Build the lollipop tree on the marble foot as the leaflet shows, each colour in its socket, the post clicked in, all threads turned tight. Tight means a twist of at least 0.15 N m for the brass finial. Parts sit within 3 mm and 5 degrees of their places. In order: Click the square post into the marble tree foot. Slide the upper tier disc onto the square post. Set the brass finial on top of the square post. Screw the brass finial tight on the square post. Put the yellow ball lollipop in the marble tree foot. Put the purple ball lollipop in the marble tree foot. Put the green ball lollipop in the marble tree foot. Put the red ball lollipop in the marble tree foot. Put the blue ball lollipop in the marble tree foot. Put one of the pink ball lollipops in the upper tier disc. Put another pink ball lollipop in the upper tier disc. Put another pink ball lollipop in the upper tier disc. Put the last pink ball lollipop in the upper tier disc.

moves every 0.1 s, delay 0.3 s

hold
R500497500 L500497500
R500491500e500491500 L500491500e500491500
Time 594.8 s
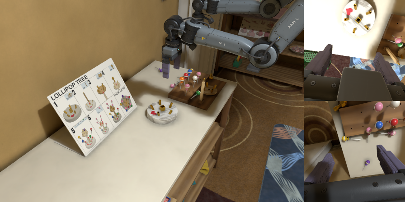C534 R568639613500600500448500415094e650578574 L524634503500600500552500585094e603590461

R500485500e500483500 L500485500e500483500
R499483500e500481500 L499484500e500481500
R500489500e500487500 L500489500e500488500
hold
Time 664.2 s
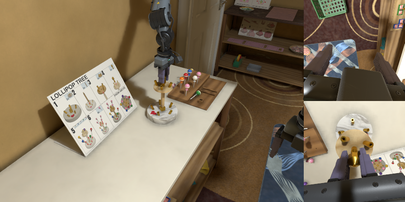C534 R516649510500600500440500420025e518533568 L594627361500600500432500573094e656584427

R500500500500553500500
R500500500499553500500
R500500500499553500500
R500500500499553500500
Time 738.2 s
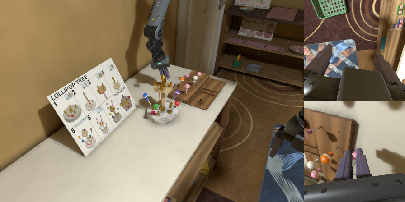C534 R524678567533595502408531523013e525540577 L594627361500600500432500573094e656584427

R516509526507516501500
R517517523506514501500
R516523517505511501500
R511516509
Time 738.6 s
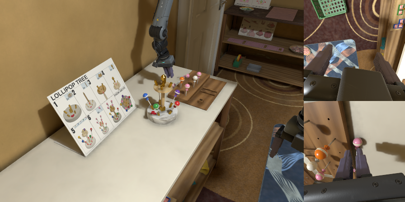C534 R531681578532595505417526549013e528542582 L594627361500600500432500573094e656584427

R503505502
R499500501
R500500500500500500500
R501502500
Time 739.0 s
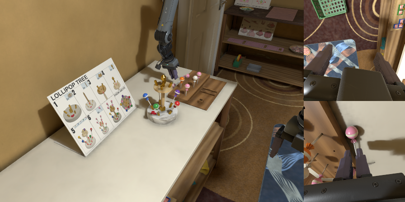C534 R538689586532594506426521563013e532548582 L595627361500600500432500573094e656584427

R503510501
R506519501
R509524501
R507522501
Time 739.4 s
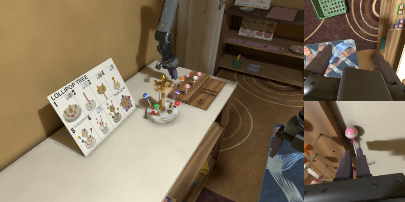C534 R538689586532594507426521564013e532548582 L594627361500600500432500573094e656584427

R504513501500500501500
hold
R500500501
R500500500500500500487
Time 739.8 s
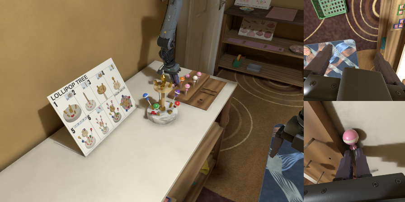C534 R541698586533594506426521564013e536558577 L594627361500600500432500573094e656584427

hold
hold
hold
hold
hold
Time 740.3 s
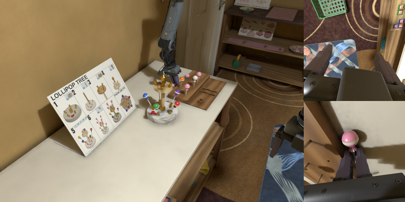C534 R541699586532595506426521564013e537559577 L594627361500600500432500573094e656584427

hold
hold
R499489500
R499477500
R499472502
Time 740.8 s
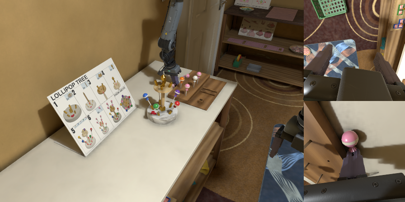C534 R541699586532595506426521564002e537559577 L594627361500600500432500573094e656584427

R500474500
R501474499
R500476500e492476509
R500485501e495486504
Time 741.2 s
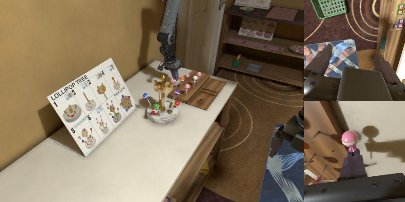C534 R541690587531595507426520564002e533550582 L594627362500600500432500573094e656584427

hold
R501500500500499499500
hold
hold
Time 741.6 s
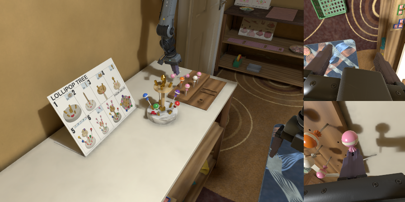C534 R541681587532595506426521564002e530540586 L594627361500600500432500573094e656584427

R492492487494502505500
R485485473489505509500
R482481468487506510500
R483481467486505510500
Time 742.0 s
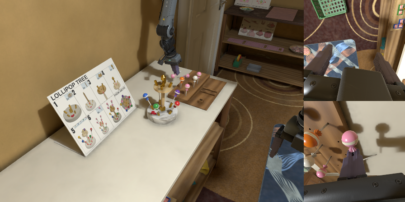C534 R540680584530595503425521563002e530539588 L595627361500600500432500573094e656584427

R483481468486505511500
R482481469487505511500
R482481468487505510500
R482481468486505510500
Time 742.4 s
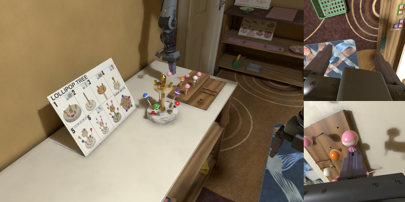C534 R533673572516598485427522565002e531531593 L594627361500600500432500573094e656584427

R483480468486505510500
R483480469487505510500
R482480469487505511500
R482479469486505511500
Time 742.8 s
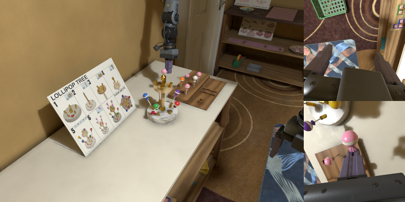C534 R524664558498594465428523566002e533525598 L594627361500600500432500573094e656584427

R483479469486505510500
R483479469487505510500
R483479469487505510500
R483479470486506511500
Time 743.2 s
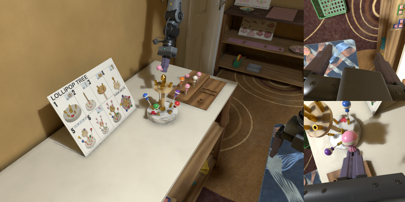C534 R517655544480583448430525567002e534524599 L594627361500600500432500573094e656584427

R483478470486506511500
R483478470487505510500
R483478470487505510500
R484480471487505511500e497518488
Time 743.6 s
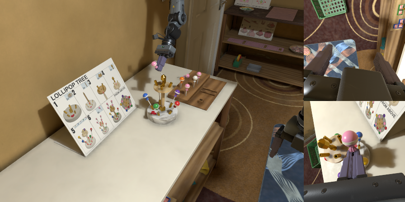C534 R509646531463567435431527567003e534527598 L594627361500600500432500573094e656584427

R490492474489504509500
R495503477491503507500
R499506487494502504500
R500503496498501502500
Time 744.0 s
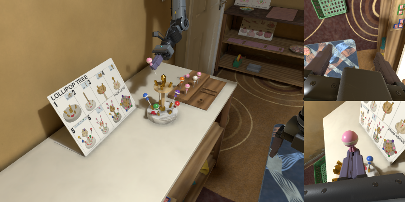C534 R501637518449547428432529567003e533533595 L594627361500600500432500573094e656584427

R499500501
hold
hold
R501502500
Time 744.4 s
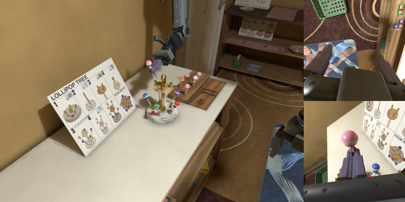C534 R501638513445539426432530566003e534542590 L594627361500600500432500573094e656584427

R502504500
R502505499
R502505499500500499500
R502505500
R502505500
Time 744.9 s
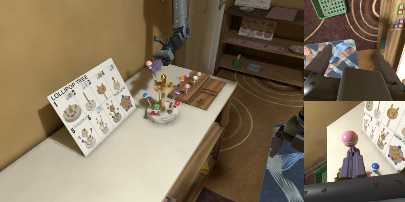C534 R501639513445539426431530566003e534543590 L594627361500600500432500573094e656584427

R502505500
R501504500
R501504499
R502505499
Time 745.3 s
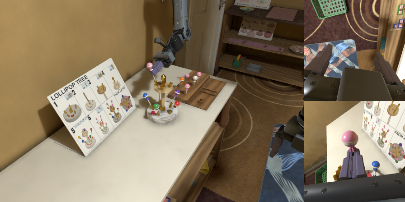C534 R502642513446540426432530566003e534545589 L594627361500600500432500573094e656584427

R502505500
R501505500
R501504499
R502504499
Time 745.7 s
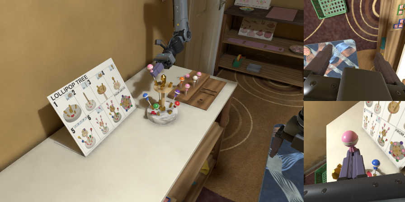C534 R503644513446540426432530566003e535546588 L594627361500600500432500573094e656584427

hold
hold
hold
R500501500500500500510
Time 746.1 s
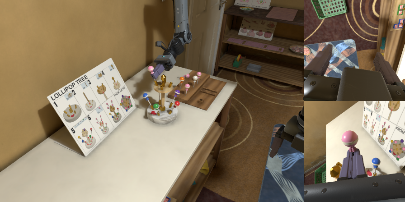C534 R503646513446540426432530566003e536548587 L594627361500600500432500573094e656584427

hold
hold
hold
hold
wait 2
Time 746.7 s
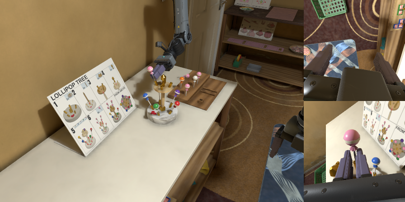C534 R503646513446540426432531566013e536549587 L594627361500600500432500573094e656584427

hold
R513492518500501500524
R525486536501503498500
R527496542503507494500
R522507537504512491500
R521514533504514490500
R520516533504514490500
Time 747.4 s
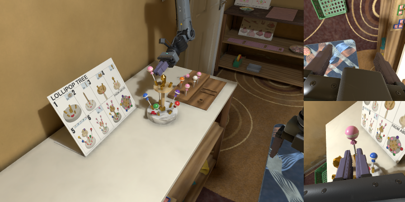C534 R509643520445541428434531568013e537545592 L594627361500600500432500573094e656584427

R520516532505514489500
R520515532505515489500
R520515533505515489500e502500502
R520516532505514489500
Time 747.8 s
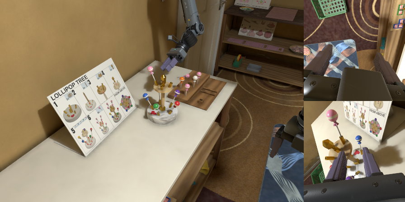C534 R519648536439553442453535581037e540543596 L594627361500600500432500573094e656584427

R519516531505514489500
R521516533505514489500
R521515532505514489500
R521515532505514489500
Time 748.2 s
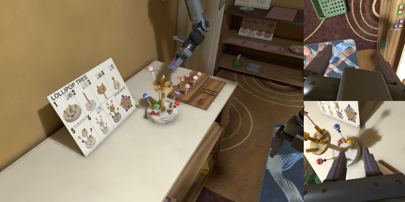C534 R528655550438568460478534591037e541543598 L594627361500600500432500573094e656584427

R521515532505515489500
R523515532505515489500
R522514532505514489500
R522514532505514489500
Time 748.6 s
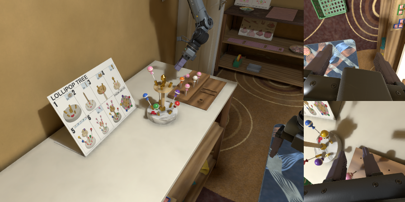C534 R537661564444580478504529596037e542542600 L594627361500600500432500573094e656584427

R522514532505514489500
R523515532505514489500
R523514532505514489500
R522515531505514489500
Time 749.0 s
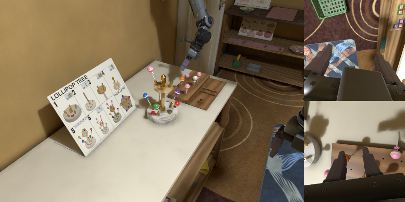C534 R549669580457590497533518593037e543540601 L594627361500600500432500573094e656584427

R516523527505512490500
R510528521503509493500
R505519511502505496500e501512493
hold
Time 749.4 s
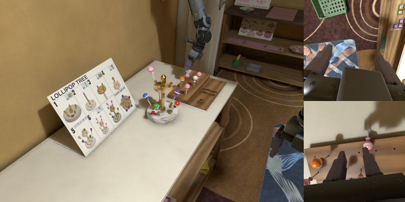C534 R557675592471595510551507586037e544540602 L594627361500600500432500573094e656584427

hold
R500500500
R500502500
R498511501499501500500
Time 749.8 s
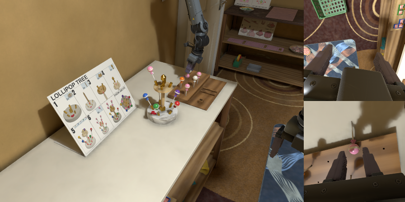C534 R560683598478596515559500581037e544544600 L594627361500600500432500573094e656584427

R496520502499503500500
R495524503500504499500
R495523503500504499500
R497513502
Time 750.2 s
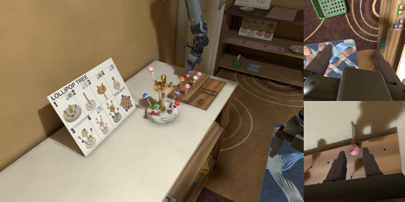C534 R560685598479597515559501581037e545546599 L594627361500600500432500573094e656584427

hold
hold
R499500500500500500463
hold
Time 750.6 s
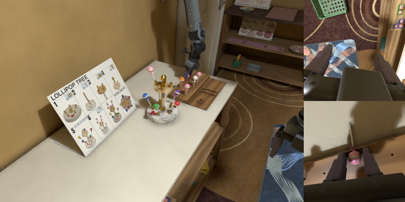C534 R558694599480597516563500577037e548553596 L594627361500600500432500573094e656584427

hold
hold
hold
hold
R500491500
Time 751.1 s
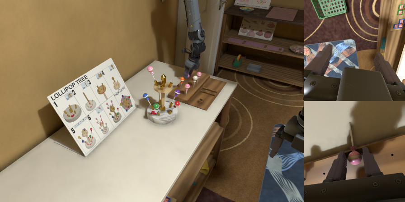C534 R558693600480597516563500577033e548552596 L594627361500600500432500573094e656584427

R500475500
R500464501
R500461501
R500470500
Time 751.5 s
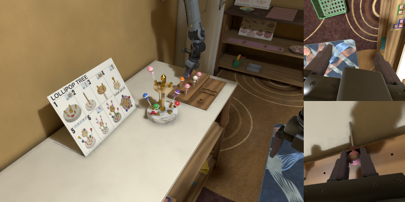C534 R558692599480597516563500577027e547551597 L595627361500600500432500573094e656584427

R500486500
hold
hold
hold
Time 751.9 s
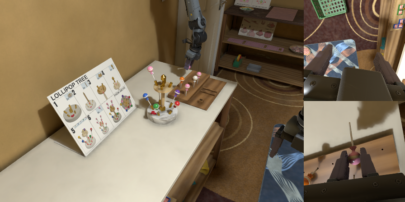C534 R558677600480597516563500577027e543538602 L594627361500600500432500573094e656584427

R496490481497500497500
R492480461493500494500
R488476454492500494500
R490477455491499493500
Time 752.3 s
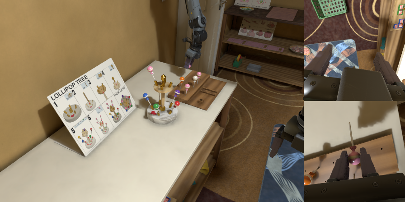C534 R558676600480597516563500577027e542537602 L594627361500600500432500573094e656584427

R491478455491499493500
R490477455492500493500
R490476455492500492500
R490476455491499492500
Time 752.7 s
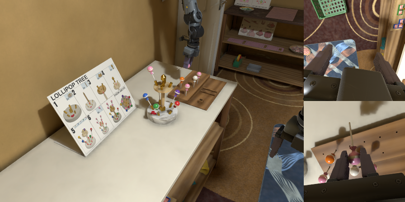C534 R554666581489599504563504578027e538527603 L594627361500600500432500573094e656584427

R490477455491499493500
R490477455491500493500
R490477455491500493500
R490476455492500493500
